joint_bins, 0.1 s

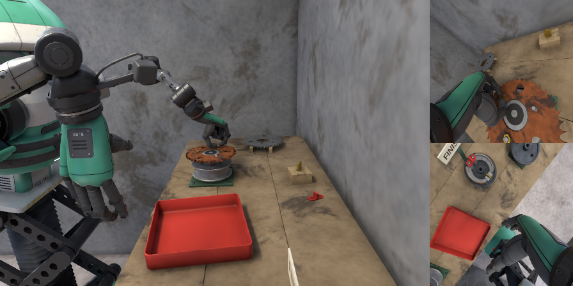R joints 90 77 -56 101 -77 110 -62, 451 -336 1045, 1 74 -67, -1 -67 -74, 96, tips 15 -12 123, 21 106 124, 4 106 125, -13 107 122, -28 104 102. L joints 114 39 -108 104 62 -89 108, 567 170 911, 1 -1 -100, -74 -67 0, 2, tips 18 -34 106, 18 -58 108, 7 -45 62, -10 -43 56, -22 -42 51. Torso joints 201. Base. Camera 654 -775 1249, -10 94 -32, 99 8 -7

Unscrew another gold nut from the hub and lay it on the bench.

128 128 128 128 128 129 128 255 128 128 128 128 128 128 128 128 128 128 128 128 128 128 128 127 114 128 107 146 111 159 0 128 128 128 128 128 128 128 128 128 128 128 128 128 128 128 127 128 128 128
